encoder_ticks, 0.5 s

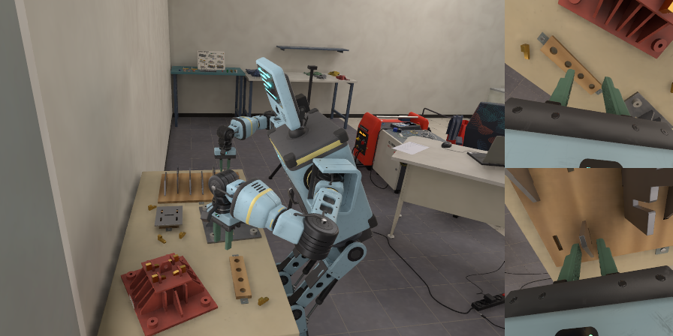R joints 99 93 -78 125 -93 85 -58, 353 -449 899, 0 0 -100, 100 0 0, 26. L joints 119 69 -78 114 96 -102 81, 441 355 1005, 0 0 -100, 57 -82 0, 44. Torso joints 402. Base. Camera 539 1297 1677, -17 -90 -40, -98 17 5
3174,3104,1165,3468,993,3015,1392,26,3400,2828,1162,3350,3142,883,2972,44,402,0,0,2048

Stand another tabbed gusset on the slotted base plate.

3164,3103,1159,3467,983,3001,1393,0,3400,2829,1162,3350,3142,884,2972,44,402,0,0,2048
